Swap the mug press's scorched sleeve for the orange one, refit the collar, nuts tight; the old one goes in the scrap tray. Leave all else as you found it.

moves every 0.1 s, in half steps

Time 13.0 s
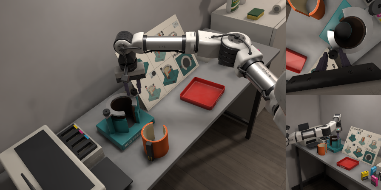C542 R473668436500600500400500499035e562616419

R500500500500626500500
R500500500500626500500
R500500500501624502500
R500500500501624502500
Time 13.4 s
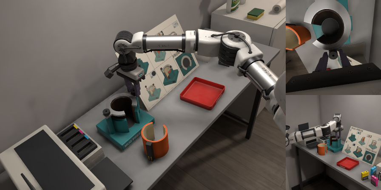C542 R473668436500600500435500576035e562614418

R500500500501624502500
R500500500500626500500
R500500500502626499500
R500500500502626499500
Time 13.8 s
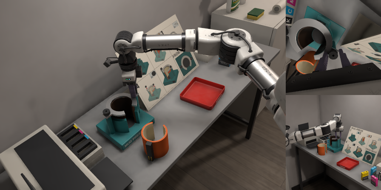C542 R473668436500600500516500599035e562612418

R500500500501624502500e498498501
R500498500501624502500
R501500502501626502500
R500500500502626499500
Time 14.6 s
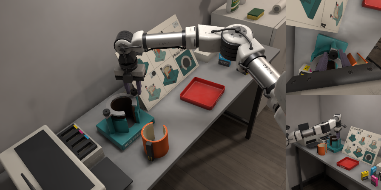C542 R473668436500600500594500467035e563609417

R500500500500626500500
R500500500502618499464
R500500500500578500500
R500498500500532500500
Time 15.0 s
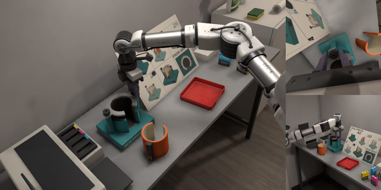C542 R473668436500600500554500416034e562606417

hold
hold
hold
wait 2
R500500500500452500500
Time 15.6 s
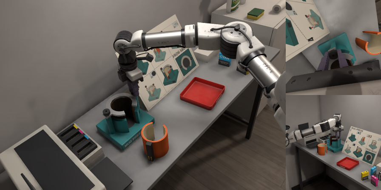C542 R474668436500600500555500416026e562606417

R500500500500402500500
R500500500500376500500
R500500500500376500500
R500500500499376498500
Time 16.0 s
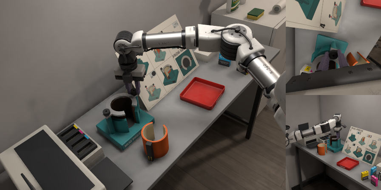C542 R473668436500600500599500485026e562608417

R500500500499374498500
R500500500499374498500
R500500500499374498500
R500500500499376498500
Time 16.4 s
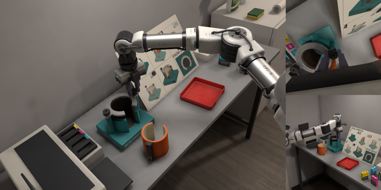C542 R473668436499600500575500566026e563611418

R500500500499376498500
R500500500499374498500
R500500500499374498500
R500500500499374498500
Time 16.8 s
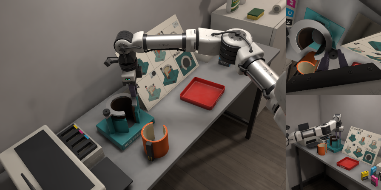C542 R473668436500600500497500600026e563612418

R500500500499374498500
R500500500499374498500
R500500500499376498500
R500500500499376498500
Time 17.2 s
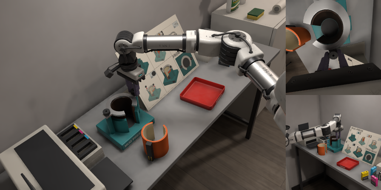C542 R473668436499600500422499562026e563614418

R500500500499374498500
R500500500499374498500
R500500500499374498500
R500500500500376496500
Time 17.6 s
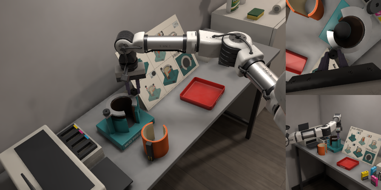C542 R474668436499600500402499480026e563615419

R500500500501376497500
R500500500501374497500
R500500500501382497510
R498500501501422497509
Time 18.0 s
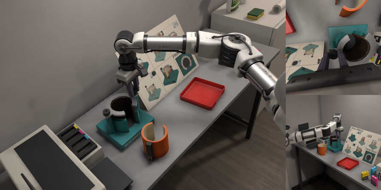C542 R474668436500600500448500414029e563616419

hold
R500500500
R502500499500500500500
hold
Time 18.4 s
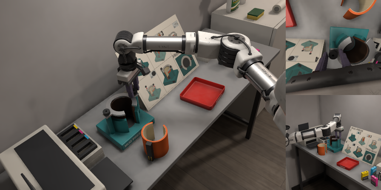C542 R473668436500600500454500411035e562616419

R500500500
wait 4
R500500500500548500500
R500500500500598500500
R500500500501624502500
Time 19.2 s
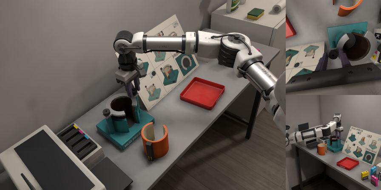C542 R473668436500600500428500430035e562616419

R500500500503624501500e500500500
R501500502500624500500
R500500500500626500500
R500500500501626502500
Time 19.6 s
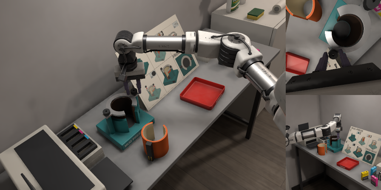C542 R473668436500600500400500510035e562615418

R500500500503626501500
R500500500501626502500
R500500500500624500500
R500500500500624500500
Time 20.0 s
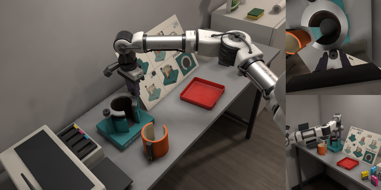C542 R473668436500600500443500582035e562614418

R500500500501626502500
R500500500501626502500
R500500500501624502500
R500500500500624500500
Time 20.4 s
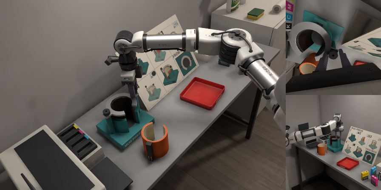C542 R473668436500600500527500596035e563612418

R500500500502626499500
R500498500502626499500
R500500500501624502500
R500500500501624502500e504494500
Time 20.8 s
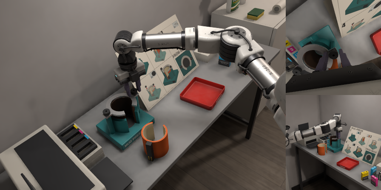C542 R473668436500600500591500542035e562610418

R501500502501626502500
R500500500500626500500
R500500500500626500500
R500500500500624500500
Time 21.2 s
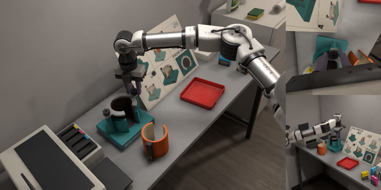C542 R473668436500600500590500457035e562608417

R500500500502616499464
R500500500500576500500
R500498500500532500500
hold
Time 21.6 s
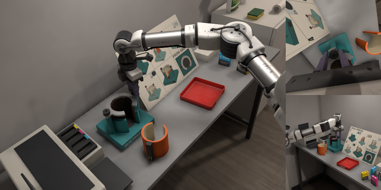C542 R473668436500600500554500416027e562606417

hold
hold
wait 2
R500500500500452500500
R500500500500404500500
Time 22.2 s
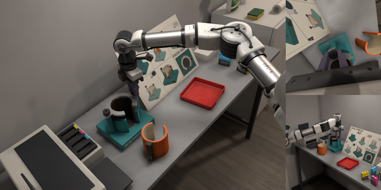C542 R473668436500600500562500422027e562606417

R500500500500378500500
R500500500500376500500
R500500500499374498500
R500500500499374498500
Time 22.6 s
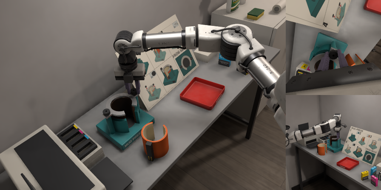C542 R473668436500600500600500496027e563609417

R500500500499374498500
R500500500499374498500
R500500500499374498500
R500500500499376498500
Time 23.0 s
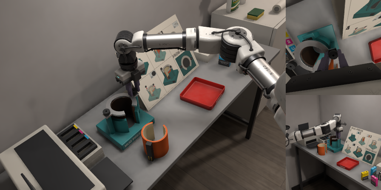C542 R473668436499600500567500574027e563611418

R500500500499376498500
R500500500499374498500
R500500500499374498500
R500500500499374498500
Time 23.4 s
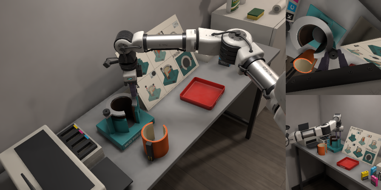C542 R473668436499600500486500599027e563613418

R500500500499376498500
R500500500499376498500
R500500500499374498500
R500500500499374498500
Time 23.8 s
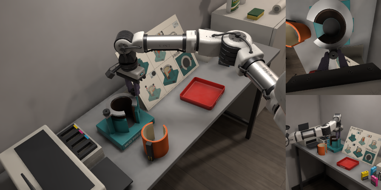C542 R473668436499600500416499553027e563614419

R500500500499374498500
R500500500499374498500
R500500500501374497500
R500500500501376497500
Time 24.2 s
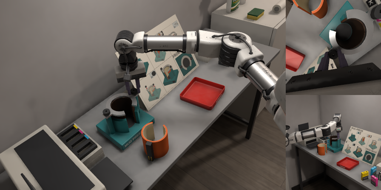C542 R474668436499600500405499469027e563616419

R500500500501376497500
R500500500501382497510
R500500500501422497509
R500500500501468497500
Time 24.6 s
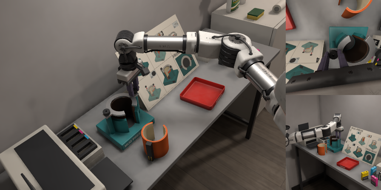C542 R474668436499600500452499413027e563616419

hold
hold
hold
hold
hold
